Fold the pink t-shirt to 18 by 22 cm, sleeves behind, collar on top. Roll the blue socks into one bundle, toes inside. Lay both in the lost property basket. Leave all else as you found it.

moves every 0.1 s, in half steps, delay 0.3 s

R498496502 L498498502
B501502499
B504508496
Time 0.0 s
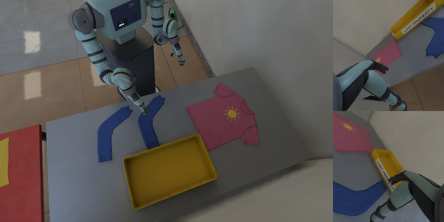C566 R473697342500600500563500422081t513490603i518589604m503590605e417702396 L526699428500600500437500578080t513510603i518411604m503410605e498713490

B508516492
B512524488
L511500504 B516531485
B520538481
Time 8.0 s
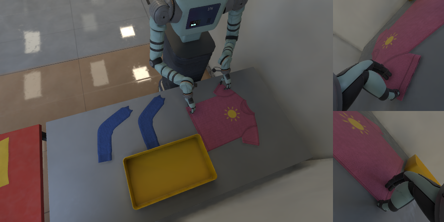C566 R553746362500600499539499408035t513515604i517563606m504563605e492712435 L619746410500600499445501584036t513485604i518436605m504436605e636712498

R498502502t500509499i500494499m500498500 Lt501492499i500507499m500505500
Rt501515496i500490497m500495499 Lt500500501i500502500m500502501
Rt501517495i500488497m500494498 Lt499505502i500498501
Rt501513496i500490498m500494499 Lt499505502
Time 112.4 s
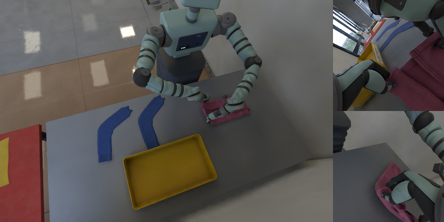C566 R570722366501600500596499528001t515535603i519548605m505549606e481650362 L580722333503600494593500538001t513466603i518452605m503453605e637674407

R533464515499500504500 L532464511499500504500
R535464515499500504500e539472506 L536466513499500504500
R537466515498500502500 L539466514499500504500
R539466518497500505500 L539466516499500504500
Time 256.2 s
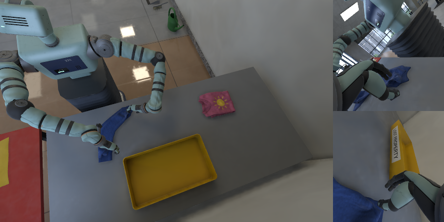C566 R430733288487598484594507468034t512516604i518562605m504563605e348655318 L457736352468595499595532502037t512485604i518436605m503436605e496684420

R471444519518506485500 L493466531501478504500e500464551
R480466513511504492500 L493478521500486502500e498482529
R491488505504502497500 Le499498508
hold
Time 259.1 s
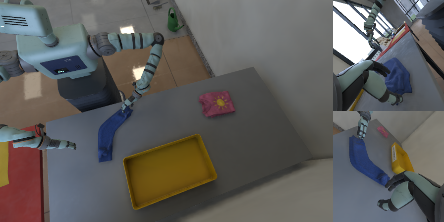C566 R377716290501600500600499491034t512516604i518562605m504563605e287648312 L446741358476594476565534568059t512497605i518425605m503424605e493678445

L496504499496500503500t500491500i500505500m501503500
L496504499496500503500t500486500i500508500m501504500
L495504497496500503500t501487500i500509500m500505500
L495502497495500505500t501486498i500510499m500507499
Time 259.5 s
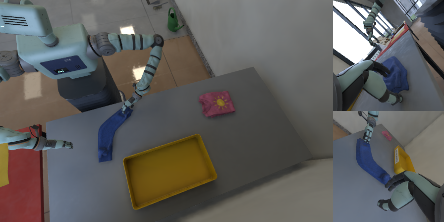C566 R374715290501600500600499497034t512516604i518562605m504563605e285649313 L445743357476594475565534568057t513496604i518426605m503426605e493679445

L493500497i500508499m500508499
L493498497496500503500t500489498i500509499m500509499
L493498497496500503500t500495499i500505499
L496498499496500503500t500492499i499507499m500507500
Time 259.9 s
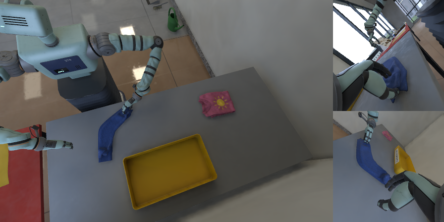C566 R374716290500600500600500497034t512516604i518562605m504563605e285650313 L445744356474593473564538567032t514480604i518437605m504432605e492684446

L496498499496500503500t500492498i499507498m500506499
L496498499495500505500t500492498i500507499m500506499
L496500499495500505500t500494498i500505499m500505499
L496500499496500503500t500495499i500504500m500504500
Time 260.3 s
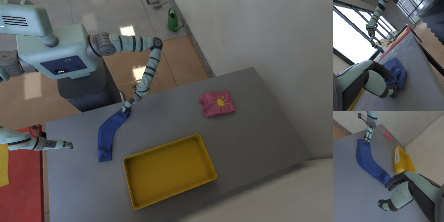C566 R374715290500600500600500497034t512516604i518562605m504563605e285649313 L444744356472592471563540566018t514472602i518444604m504440604e491686447

L496500499496500503500t500499500i500501500
L496500499496500503500t499510504i500495503m500498502
L496500499496500503500t499506504i500498502m500502502
L496500499495500505500
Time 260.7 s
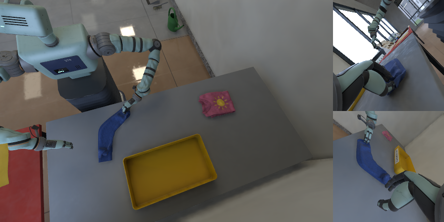C566 R374715290500600500600500497034t512516604i518562605m504563605e285649313 L443745355469589468562545565002t514464600i517451603m504447604e489692449

L498500500495500505500t500499501i500504500m500505500
L498502500496500503500t500498501i500504500m500506500
L498500500496500503500t500498501i500504500m500506500
L498500500t500499501i500505500m500505500
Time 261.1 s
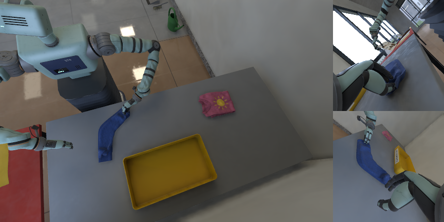C566 R374715290500600500600500497034t512516604i518562605m504563605e285649312 L442745354466587465560549563007t513468604i517449605m504448606e486696450

Lt500497500i500505500m500506499
Lt500496500i500506500m500507499
Li500507499
Lt500495500i500508498m500507499
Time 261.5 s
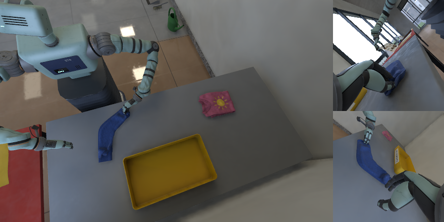C566 R374715290500600500600500497034t512516604i518562605m504563605e285649312 L442745354465586463559551562000t513465604i517452606m504453606e485697451

Lt500495498m500504498
Lt501488496i499512496m501507497
Lt501481493i498516494m501509495
Lt501480492i498516493
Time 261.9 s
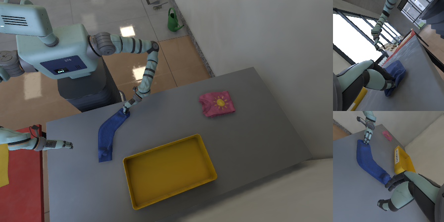C566 R374715290500600500600500497034t512516604i518562605m504563605e285650312 L442745354465586463559551562000t513465606i518454607m503456607e485697451

hold
hold
R500498500
hold
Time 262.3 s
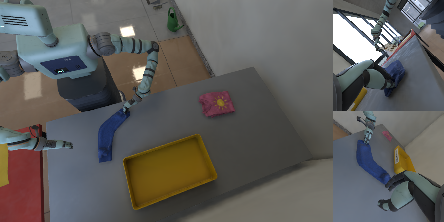C566 R374715290500600500600500497034t512516604i518562605m504563605e285650312 L442745354465586463559551562000t512464605i517454607m503456607e485697451

hold
L493492497511500490500e531454467
L489482494521502481500e555406435
L489478492523502478500e552390419
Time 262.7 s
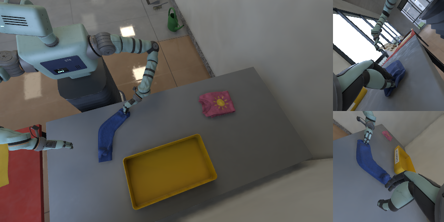C566 R374716290500600500600500497034t512516604i518562605m504563605e285650312 L442745354465586463559551562000t513464605i518454606m503456607e485697451

L489476494523500478500e538394417
L489474496523500478500e523414428
L491472493523500478500
L491476493523500478500
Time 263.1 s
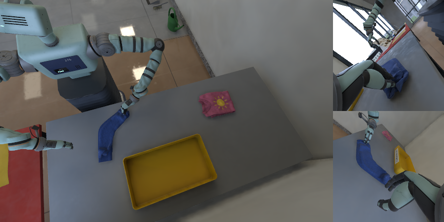C566 R374716290500600500600500497034t512516604i518562605m504563605e285650312 L440742352479595478566531568000t513464605i518455606m503456607e496675435

L491478493521498481500
L495484495514498488500
hold
hold
